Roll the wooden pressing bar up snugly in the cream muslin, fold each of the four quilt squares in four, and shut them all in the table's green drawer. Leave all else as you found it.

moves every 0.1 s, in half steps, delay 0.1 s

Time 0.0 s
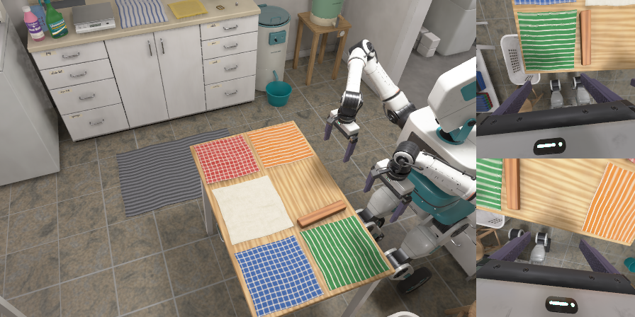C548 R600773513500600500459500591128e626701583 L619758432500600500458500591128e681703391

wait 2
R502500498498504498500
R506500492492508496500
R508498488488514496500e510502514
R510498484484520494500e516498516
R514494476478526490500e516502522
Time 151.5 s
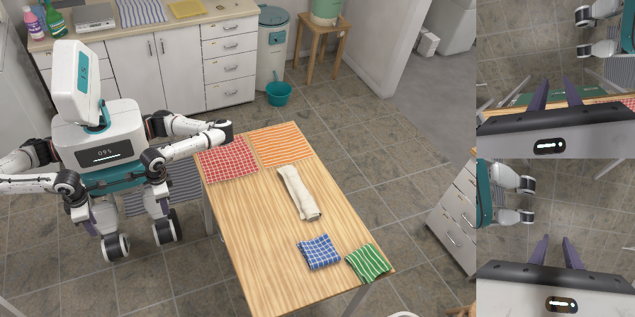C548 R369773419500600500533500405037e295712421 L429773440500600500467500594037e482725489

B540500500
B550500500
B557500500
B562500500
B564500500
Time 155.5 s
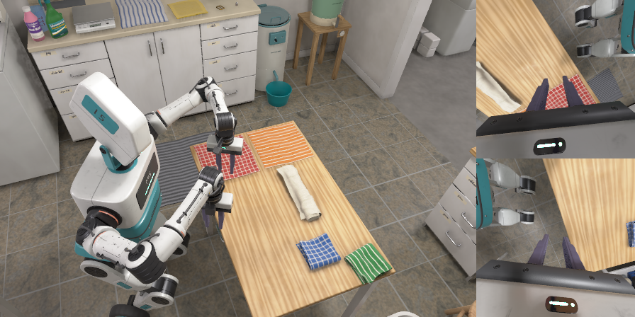C548 R476773428500600500599500489037e444712364 L482773491500600500401500511037e457725562

B500500569
R500500498 B500500565
B500500561
B500500556
B500500550
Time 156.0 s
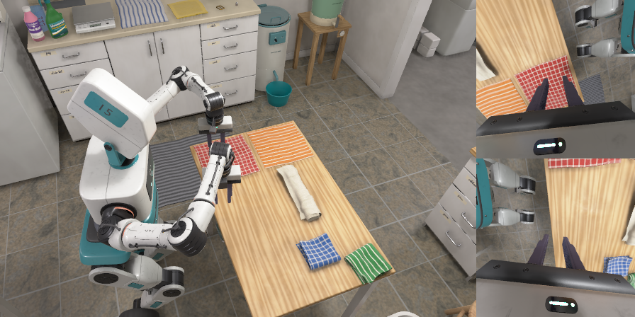C548 R482773453500600500599500514037e465712382 L472773516500600500401500486037e431725578

L502500498 B500500544
B500500538
B500500532
R500500498 B500500526
B500500519
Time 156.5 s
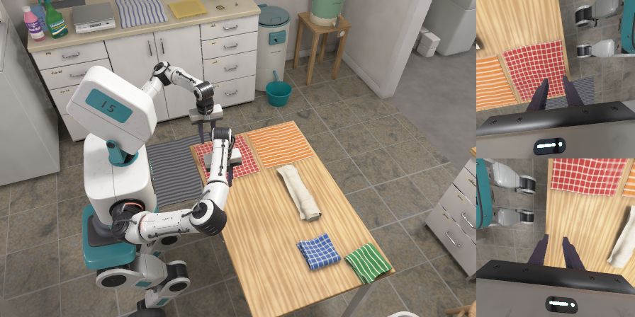C548 R482773468500600500596500528037e475712395 L463773529500600500404500471037e414725584

B500500512
L500500498
B508500506
B523500514
L504502502 B538501524
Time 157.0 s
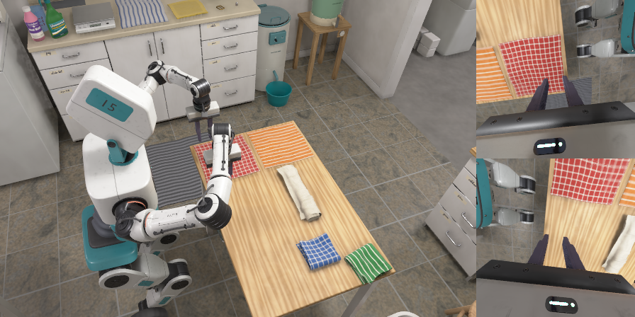C548 R483772473500600500595499532037e482712400 L462773532500600501405501467037e413725586

B548502530
B550502532
L498500502 B544501528
B530500520
L498498498 B513500509
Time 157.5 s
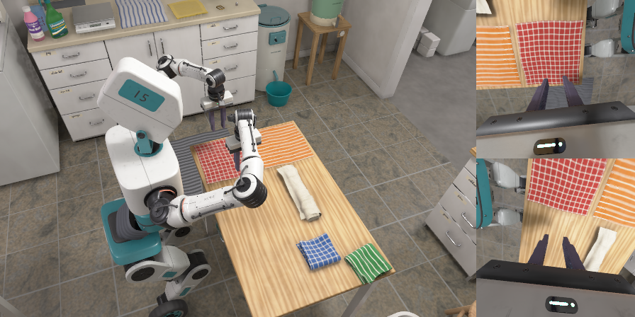C548 R504773493500600500591500542037e509712419 L477773550500600500409500458037e422725598

hold
hold
hold
hold
hold
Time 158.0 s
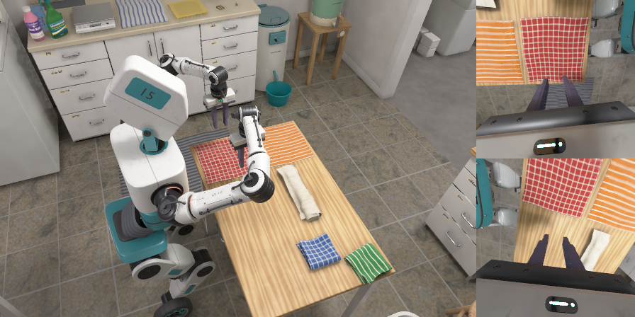C548 R505773494500600500590500543037e510712420 L477773551500600500410500457037e422725598

R480514506500502500500 L486514498500502500500
R460530512 L474530498
R448538516500504500500 L466538498500504500500
R446542518 L464542496500506500500
R440546518500504500500 L460544496500506500500
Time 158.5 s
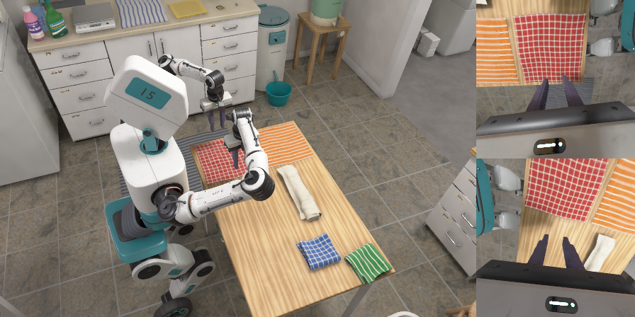C548 R497779497500600500591500540037e510713424 L472779551500600501409501459037e418729601

R436546520500506500500e496496536 L458546496498504500500
R436546520500506500500e494496540 L458548496498504500500
R436546520500504502500e496500544 L458548496500506502500
R438548518500504502500 L460546496500506502500
R440546518500506500500 L460544494500504500500
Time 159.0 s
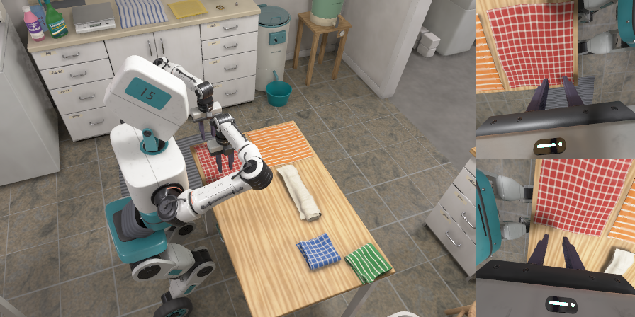C548 R480792502500600500593500536037e509712436 L461792550500600500407500464037e410735605

R444542518 L462542496500504500500
R448538516502504502500 L466538496498504500500
R456532514502504502500 L472534498500504500500
R464526512 L476528498500504500500
R478516506 L486516498
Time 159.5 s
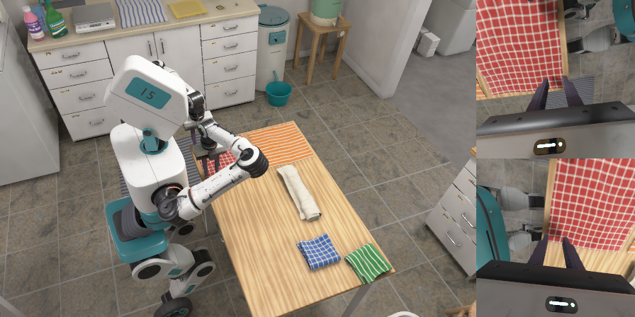C548 R466803507500600500595500533037e506714448 L452803549501600500405501467037e404740607

hold
hold
hold
R500514502 L500512502
R498528502e498506512 L500526502
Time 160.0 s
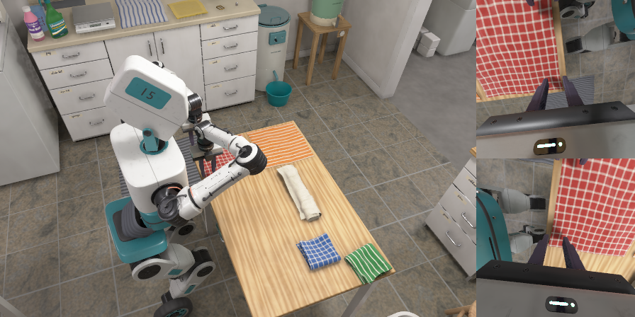C548 R464804507500600500595500533037e506715449 L450804548501600500405501468037e404741608

R498532502 L498532500
R500528500 L498530500e502506498
R498524500 L500524500
R500518500 L502518500
R500510502 L500510500
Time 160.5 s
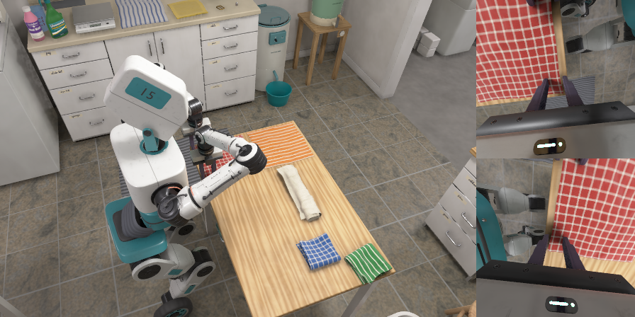C548 R463812507500600500595500533037e506717452 L450812549500600500405500468037e404744608

hold
R500502500
hold
R500502500500500500493 L500502500500500502493
hold
R502502500500502500487 L502502502500500500487
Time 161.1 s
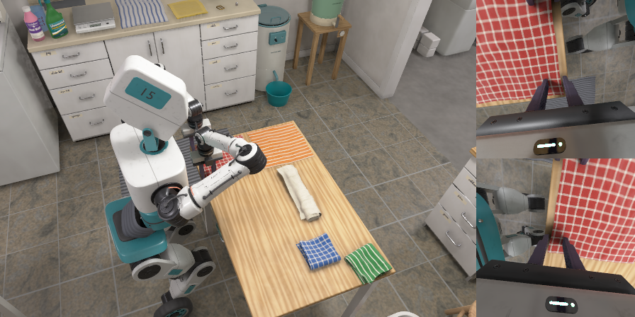C548 R464812507501600500595499533037e506717452 L450812549500600500405500468037e404744608

R504502502
R504502502500500502486 L502502502500500500491
hold
R502502500500500500494 L502502500500500502493
L504502502
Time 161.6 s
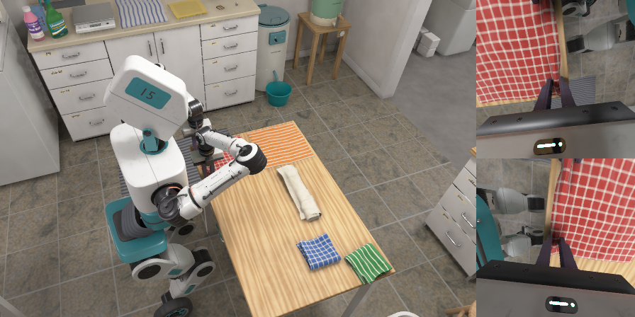C548 R464812508500600501595500532012e506717452 L451812549500600500405500468012e404744608

R502502500498500500496 L504502502500500500497
R504502500
R504502500500500502495 L502502502500500500495
R504502500 L504502502
R504502500500500500500
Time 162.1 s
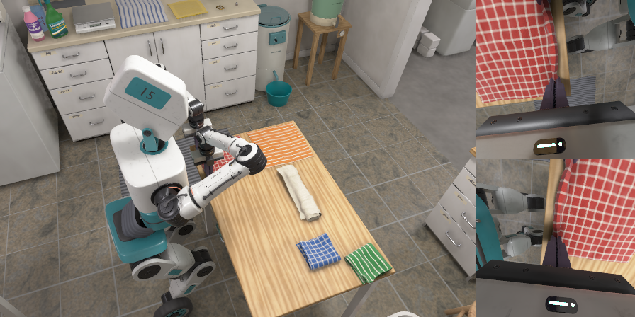C548 R465812508500600500595500532002e507718451 L451812549500600500405500468002e405744608

hold
R502502500 L504502502
R502502500
hold
R502502500 L500502500
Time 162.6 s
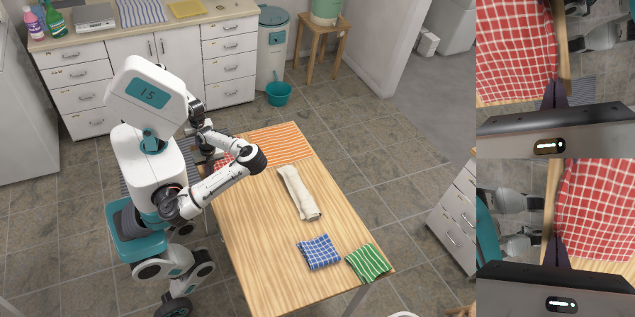C548 R465812508500600500595500532002e507718452 L452812549500600500405500468002e405744608

hold
hold
R496500508 L494500508
R492498518 L490496518
R488494524 L486494524
R488492524 L486492524
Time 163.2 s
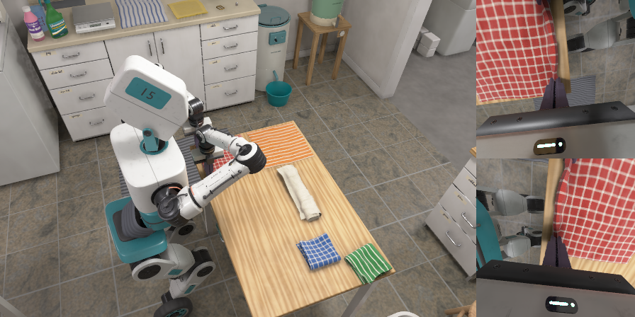C548 R464812511500600500595500532002e505718455 L450812552500600500405500468002e400744609

R486490526 L484490526
R484490528 L482490528
R486488520 L484488522
R490482510e488486506 L490482512
R496468504 L496468504
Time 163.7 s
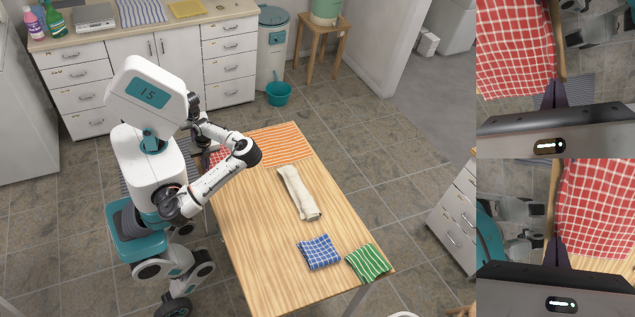C548 R460808517500600500595500532002e502717459 L446808558500600500405500468002e391744609

R498456500 L498456500
R498448500 L498448500
R498446498 L498446500
R500444498 L498444500e504474496
R500444500 L500444500e504472496
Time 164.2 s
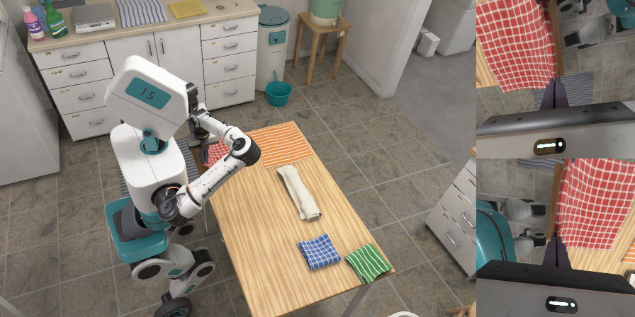C548 R460795517500600500595500532002e501712456 L446794558500600500405500468002e391739609

R500442500 L500442500
R500440500e488474488 L500440500
R500440500 L498442500
R498446498 L498446500
R498460500 L500458500
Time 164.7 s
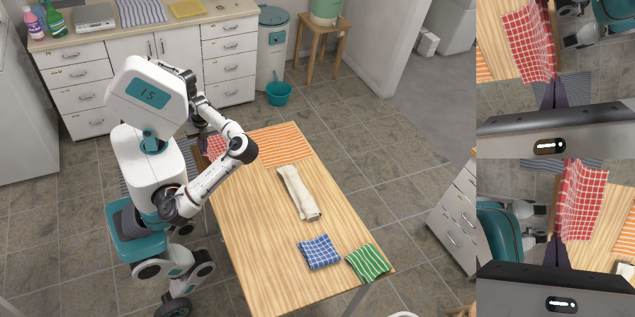C548 R460779517500600500595500532002e498706453 L445779558500600500405500468002e393733607

R500474500 L500472500
R502494500498500502500 L502496502500500502500
R506514502498500504500 L506516502498500504500
R510534504498500508500 L510534502496500508500
R512544504498500510500 L512544504496500510500
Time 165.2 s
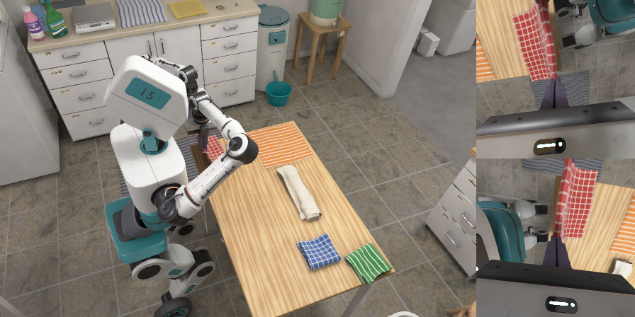C548 R461779517497600499595503532002e500708453 L447779558497600499405497468002e395733607

R516544504496500512500e520530502 L514544506496500512500
R518538506494500514500 L518538506496500514500
R522534508494500520500 L522534508494500518500
R526530508492500524500 L526532510494500522500
R528530508492500524500 L528530510492500526500e554506490
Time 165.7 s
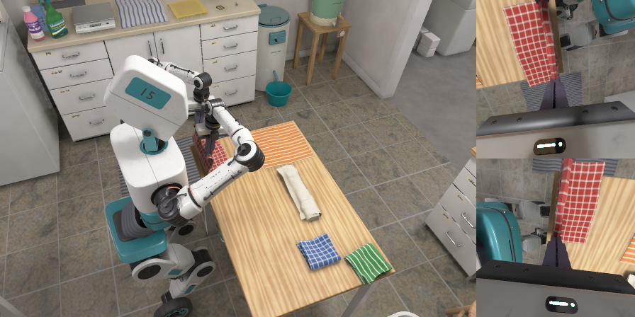C548 R466789519480598493593521532002e506719454 L452789560481598493407480469002e404737607

R526530508492500524500 L526528508492500526500e554504488
R526532510492500526500 L526532508492500526500e552502486
R526536508490500528500 L526534508492500526500e554500482
R522534508492500526500 L524532508492500524500e550494480
R518528506494500520500 L518528508494500518500e540494482
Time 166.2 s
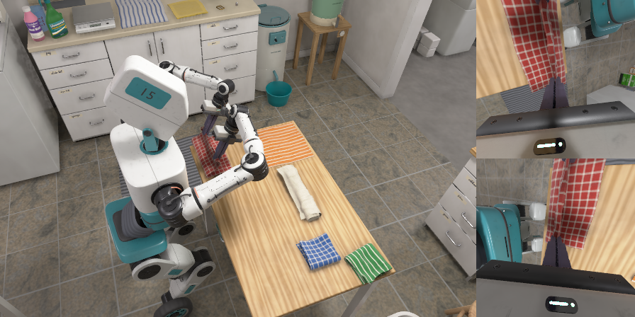C548 R473798521457589486584546529002e510734456 L459798562456589485416454471002e419737602

R510516504496500510500 L510516504496500510500e522498490
hold
hold
hold
hold
